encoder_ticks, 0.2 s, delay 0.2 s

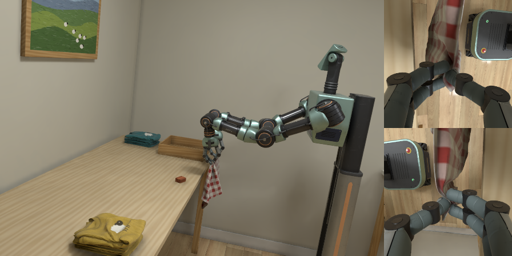R joints 53 -14 48 2 -111 14, 603 -72 98, -20 15 -97, 98 -1 -21, 0, tips 0 -6 142, 12 6 144, -12 7 144. L joints 53 -13 46 3 -110 12, 605 75 97, -20 -15 -97, -98 2 20, 0, tips 0 5 143, 12 -6 145, -12 -8 146. Torso joints 713. Base. Camera 415 1979 646, 17 -97 -19, -97 -19 12
2645,1892,2590,2076,791,2204,0,0,-6,142,12,6,144,-12,7,144,2653,1898,2576,2082,795,2185,0,0,5,143,12,-6,145,-12,-8,146,713,0,0,2048

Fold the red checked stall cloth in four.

2648,1893,2584,2077,794,2204,0,0,11,132,12,-7,138,-12,-7,137,2656,1899,2569,2083,798,2185,0,0,-14,131,12,8,138,-12,10,137,713,2,0,2048
